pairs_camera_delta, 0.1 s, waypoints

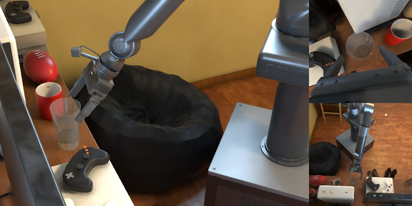R -216 5 1413, -62 72 33, -27 -58 77, 110. Camera 995, 2 -80 -60

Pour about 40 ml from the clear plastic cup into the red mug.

position x=+24 y=-30 z=-14 rotation rx=-0.3 ry=+0.4 rz=-0.5
